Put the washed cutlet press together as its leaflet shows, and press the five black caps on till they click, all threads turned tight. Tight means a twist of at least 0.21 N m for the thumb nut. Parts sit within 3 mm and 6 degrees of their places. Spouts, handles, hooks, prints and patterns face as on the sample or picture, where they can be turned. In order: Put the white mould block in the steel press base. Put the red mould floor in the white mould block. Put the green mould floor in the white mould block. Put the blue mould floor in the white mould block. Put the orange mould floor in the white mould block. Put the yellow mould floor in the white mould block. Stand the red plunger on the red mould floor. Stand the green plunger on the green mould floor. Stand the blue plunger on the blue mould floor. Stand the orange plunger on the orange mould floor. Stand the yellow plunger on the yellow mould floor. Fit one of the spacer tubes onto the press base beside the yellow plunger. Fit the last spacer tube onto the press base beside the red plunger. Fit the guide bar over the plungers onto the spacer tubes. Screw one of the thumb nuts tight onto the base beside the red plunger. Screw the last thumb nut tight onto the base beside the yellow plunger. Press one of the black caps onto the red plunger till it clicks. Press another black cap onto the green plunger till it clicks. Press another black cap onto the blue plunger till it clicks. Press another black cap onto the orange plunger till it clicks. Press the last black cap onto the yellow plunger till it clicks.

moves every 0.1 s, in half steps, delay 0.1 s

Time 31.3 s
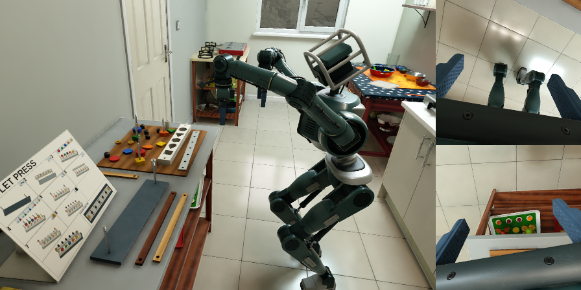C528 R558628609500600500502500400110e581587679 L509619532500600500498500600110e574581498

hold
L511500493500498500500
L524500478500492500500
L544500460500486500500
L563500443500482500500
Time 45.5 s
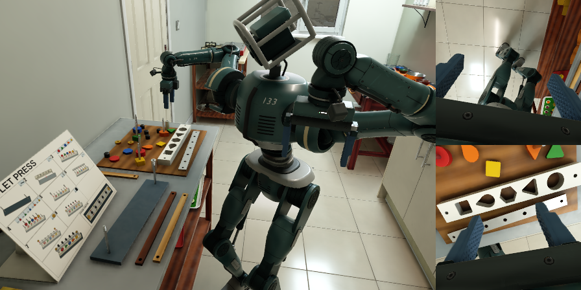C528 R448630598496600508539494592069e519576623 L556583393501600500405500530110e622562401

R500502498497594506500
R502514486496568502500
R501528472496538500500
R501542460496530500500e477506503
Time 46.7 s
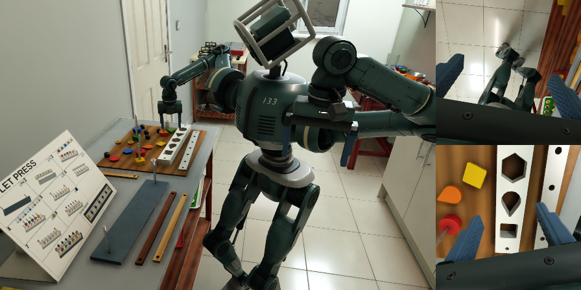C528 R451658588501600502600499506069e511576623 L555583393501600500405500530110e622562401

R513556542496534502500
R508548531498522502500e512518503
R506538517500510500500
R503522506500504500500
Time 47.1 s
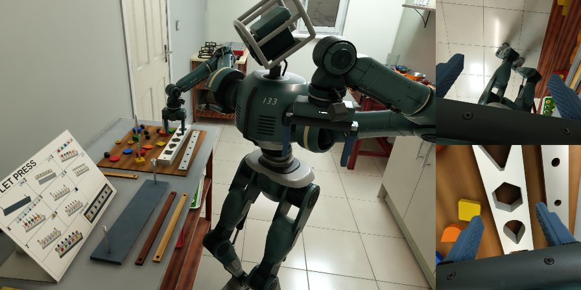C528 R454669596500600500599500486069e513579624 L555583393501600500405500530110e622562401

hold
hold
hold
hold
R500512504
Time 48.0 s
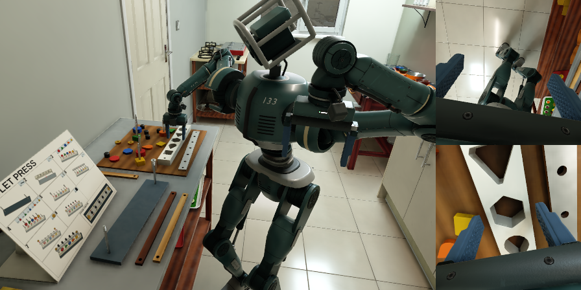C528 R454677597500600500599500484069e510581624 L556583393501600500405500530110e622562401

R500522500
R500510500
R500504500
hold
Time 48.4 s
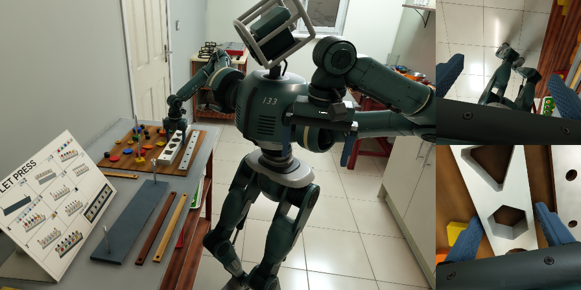C528 R454681597500600500599500484069e508582624 L556583393501600500405500530110e622562401

R500500500500500500460
R500500500500500500460
R500500500500500500460
R500500500500500498460
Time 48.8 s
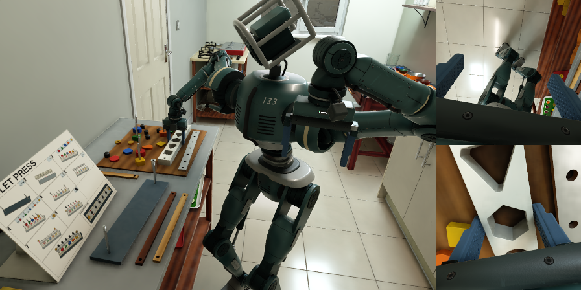C528 R454681597500600500599500484059e508582624 L556583393501600500405500530110e622562401

R500500500500500498490
R500500500500500500490
R500500500500500500490
hold
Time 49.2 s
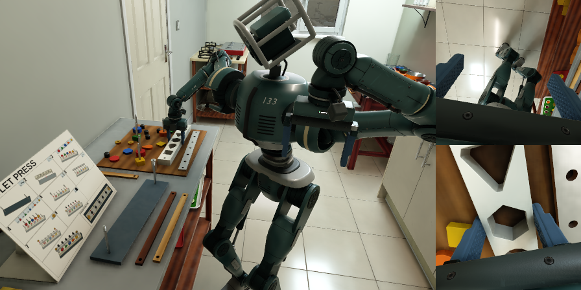C528 R454681597500600500599500484059e508582624 L556583393501600500405500530110e622562401

hold
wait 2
R500480500e512498499
R500458498e524488499
R500434496e531478496
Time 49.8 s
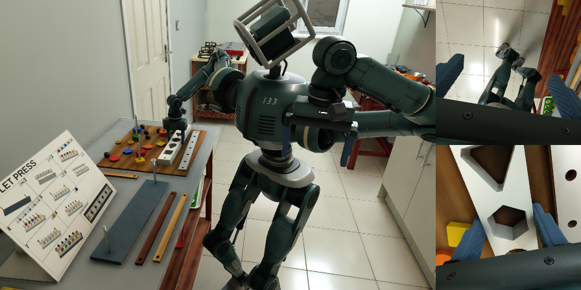C528 R454679597500600500599500484059e511582624 L555583393501600500405501530110e622562401

R501418492500498500500e533474494
R499420488500486500500
R498430484500472500500
R499438478500466500500
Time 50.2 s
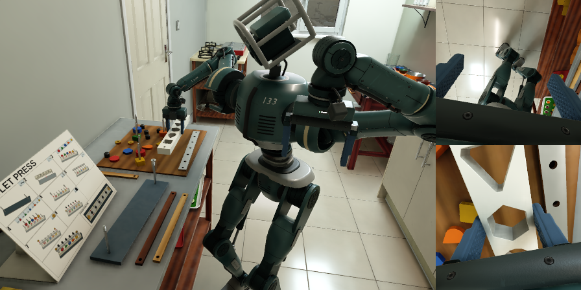C528 R454662595500600500600500491059e516576623 L555583393501600500405501530110e622562401

R498444469500466502500
R499452460500464502500e496496498
R498460451500464500500e486504502
R497470443500464500500
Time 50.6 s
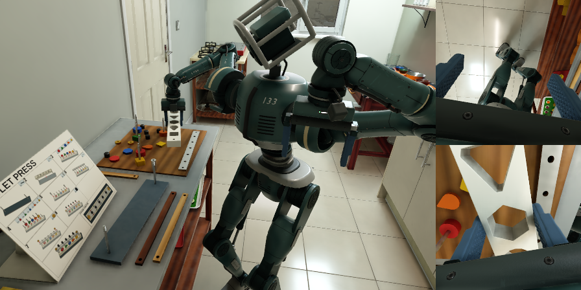C528 R453651588500600500598500519059e515574623 L556583393501600500405501530110e622562401

R497480437500464500500
R498488435500464500500
R498490435498464500500
R498488435498464500500
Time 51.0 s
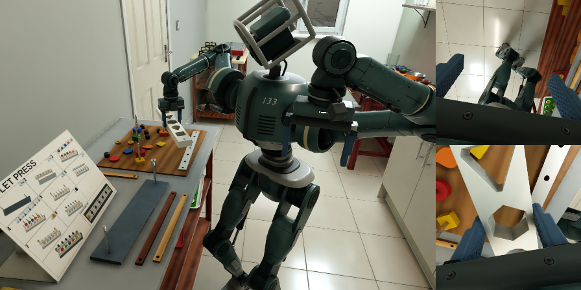C528 R453648574500600500589500545059e505575623 L555583393501600500405501530110e622562402

R498488435500464500500
R496490435500464500500
R495490437500464500500
R497488437498464500500e431524486
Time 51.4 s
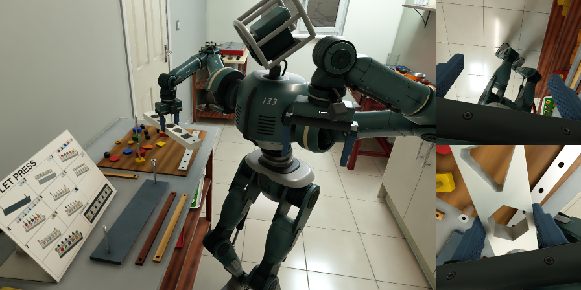C528 R452646560500600500573500568059e490578621 L555583393501600500405501530110e622562402

R498488435498464500500e427532483
R498488435500464500500
R495488437500464500500
R495488437498464500500
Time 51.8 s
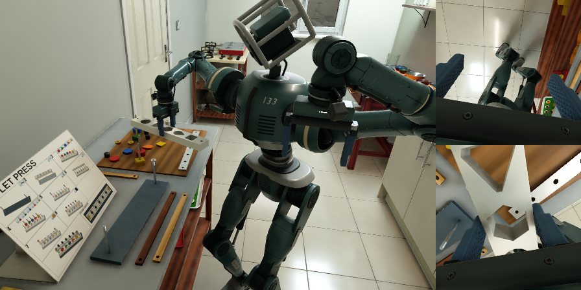C528 R451643546500600501552499586059e473584615 L555583393501600500405501530110e622562401

R495488437498464500500
R496488435500466500500
R496490435500464500500
R495490437500464500500
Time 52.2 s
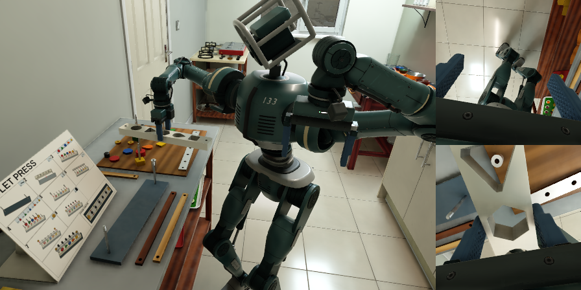C528 R450641532500600500527500596059e457591604 L555583393501600500405501530110e622562401

R495488437498464502500
R496488435498464502500
R496488435500464500500
R493488437500464500500
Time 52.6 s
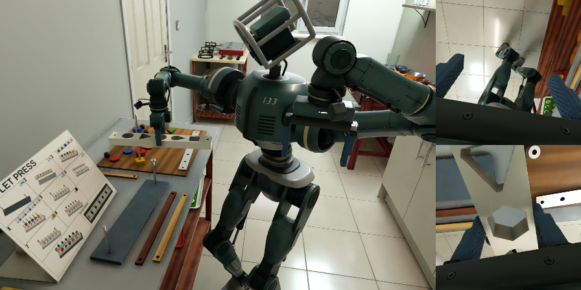C528 R448640518500600500498500600059e445598590 L555583393501600500405501530110e622562401

R493488437498464500500
R493488437498466500500
R493488437500466502500
R493488437500464502500
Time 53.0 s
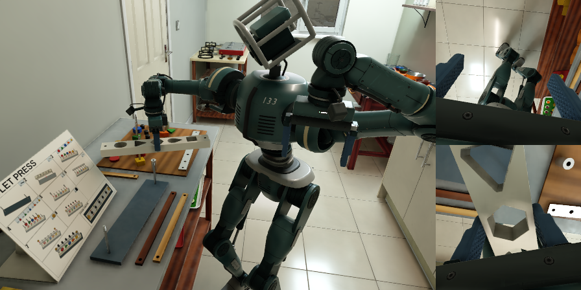C528 R447638504501600500472500596059e437602574 L555583393501600500405501530110e622562401

R493488437500464500500e479496437
R492488437500464500500e483484442
R490488436498464502500e487486442
R490488436498464502500e489480442
